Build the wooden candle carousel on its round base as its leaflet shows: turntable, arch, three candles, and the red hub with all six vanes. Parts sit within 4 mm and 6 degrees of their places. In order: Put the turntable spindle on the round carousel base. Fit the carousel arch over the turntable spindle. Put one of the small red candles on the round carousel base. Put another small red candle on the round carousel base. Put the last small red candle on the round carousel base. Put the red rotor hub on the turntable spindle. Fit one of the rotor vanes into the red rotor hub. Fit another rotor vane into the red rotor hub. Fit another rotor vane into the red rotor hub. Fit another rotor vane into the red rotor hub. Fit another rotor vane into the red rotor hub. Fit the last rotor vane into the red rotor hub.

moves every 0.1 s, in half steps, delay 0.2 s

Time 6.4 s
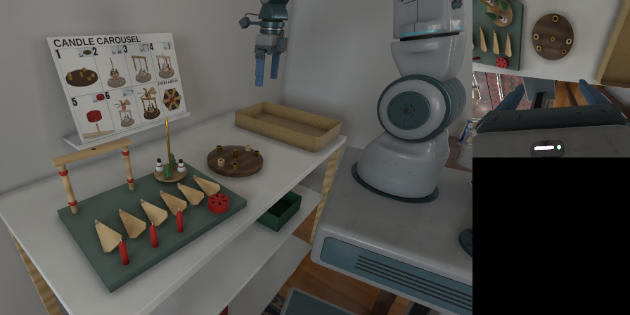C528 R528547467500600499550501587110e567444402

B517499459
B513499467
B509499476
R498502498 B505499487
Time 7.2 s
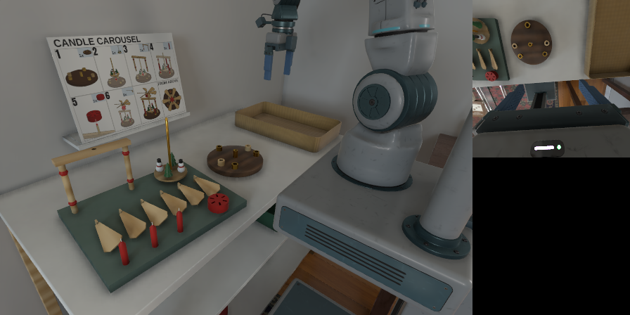C528 R536547481500600499563501578110e564444411

R487486493 B500500500
R467470483500498500490
R434464468500492500500
R405466458500486500481
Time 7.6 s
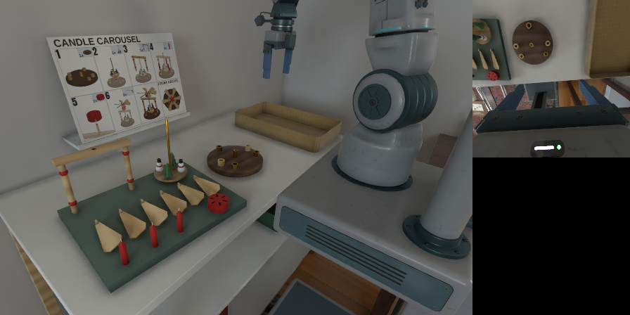C528 R533543480500600499562501578108e565444409

R386470450500480500500
R380476444500476500490
R378480443500474500500
R378482443500474500491
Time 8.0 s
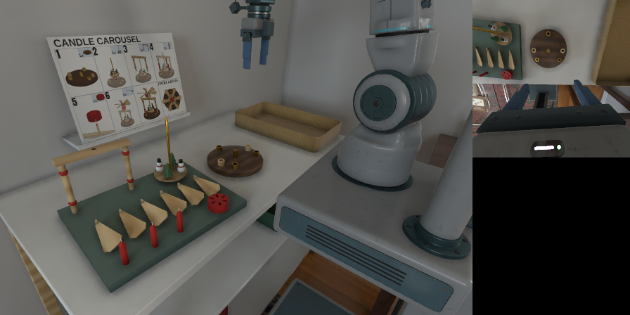C528 R510536469500600499551500586079e560444406

R378484443500474502500
R378486443500474502500
R378488443500474500500
R378492443500476500500
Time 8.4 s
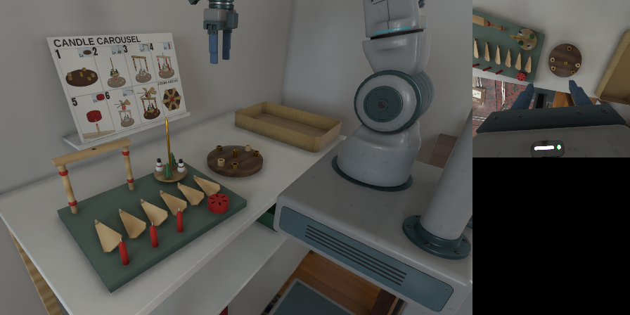C528 R484532457500600500533500594070e551446408

R384498446500480502500
R396504451500484502500
R425514465
R454520480500496502500
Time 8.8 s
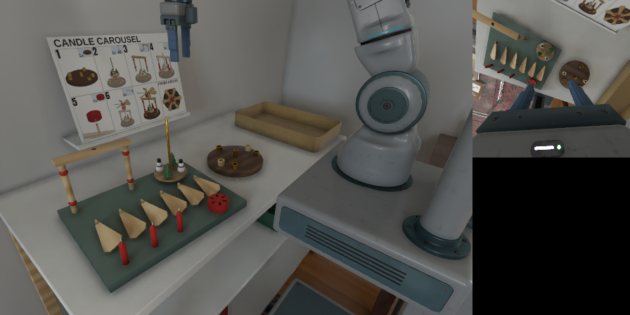C528 R459531446501600500518500598070e537452410

R481516492
hold
hold
hold
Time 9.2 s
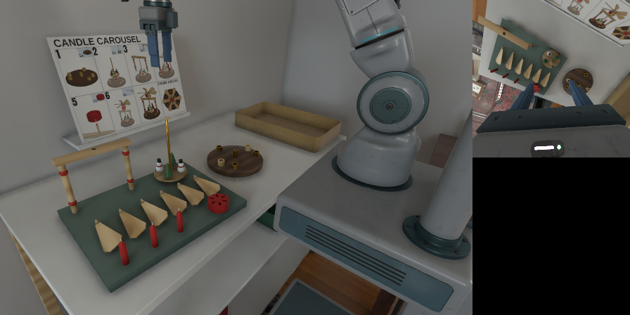C528 R453534443500600500516500599070e533455411

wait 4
R500506500
R500518500e500514500
R500532500e502530498
R502544500e502542498
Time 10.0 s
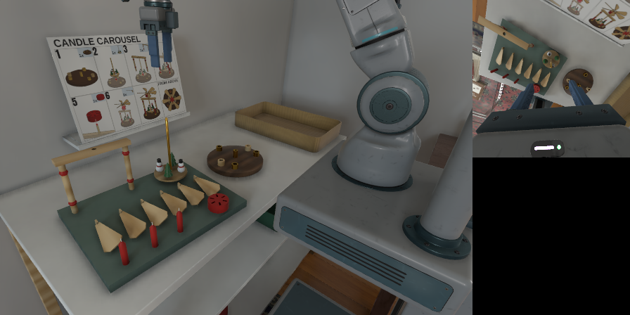C528 R453534443500600500517500599070e533456411

R500552500e500544500
R500556500e500544500
R500552500e500542500
R500546500e500542500
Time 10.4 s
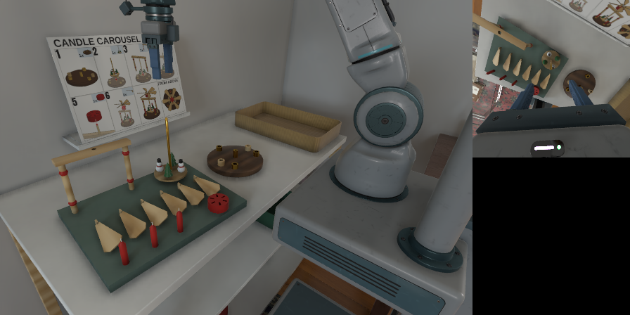C528 R453544443500600500517500599070e533465411

R500542500e502540498
R500542500e502540498
R500542500e502540498
R502542500e502540500
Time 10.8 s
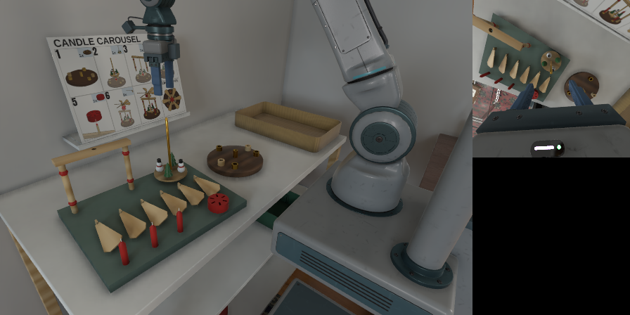C528 R453554443500600500517500599070e533474411

R500542500e502540500
R500534500e502540498
R500522500e502530496
Re502512498
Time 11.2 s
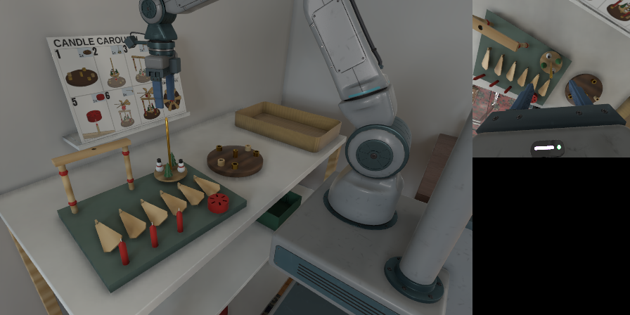C528 R453563443500600500517500599070e533483411

hold
hold
hold
hold
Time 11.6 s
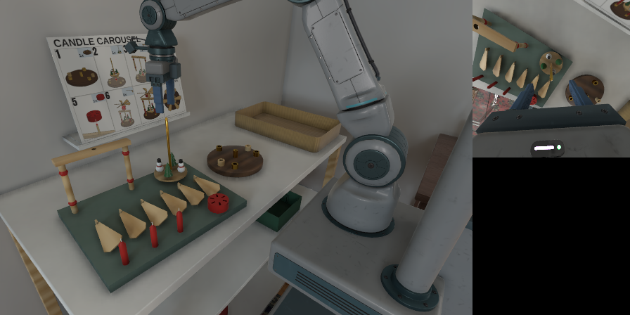C528 R453564443500600500517500599070e533485411

R500518500500500500492
R500534500500500500480
R500546502
R500548502500500498489
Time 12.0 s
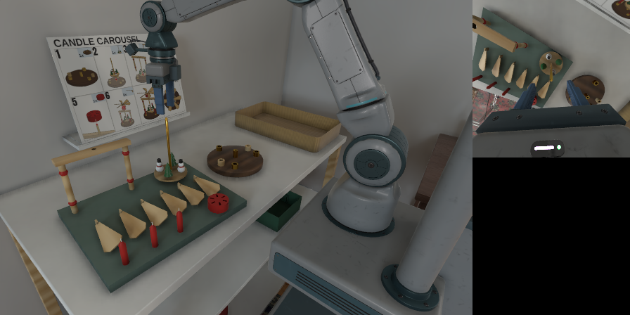C528 R453567443500600500517500599050e532485411

R500552500
R500550500500500500493
R500544500
R500536500
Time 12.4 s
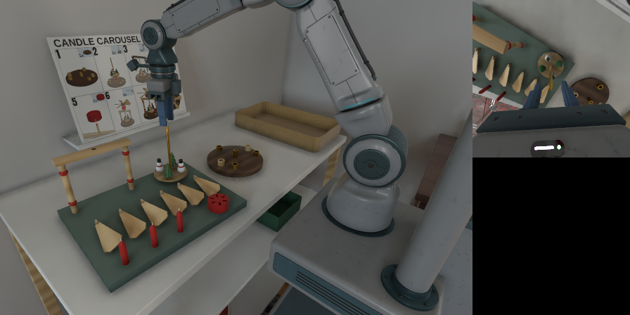C528 R453577443501600500517500599032e529488413

R500522500
hold
hold
R500502500500500500468
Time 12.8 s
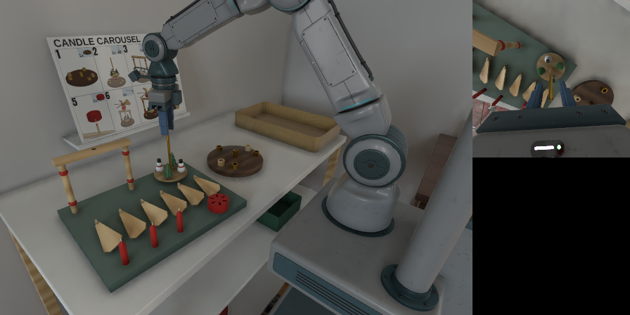C528 R453582443501600500517500599032e528489414

hold
hold
hold
hold
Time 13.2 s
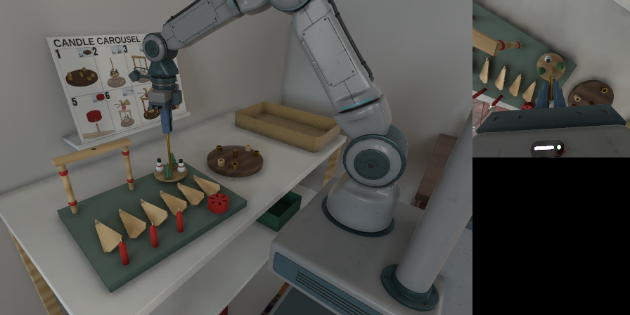C528 R453582443501600500517500599007e528489414

hold
R500480500
R504454502
R523432514
R546422530
R572426546500496500500
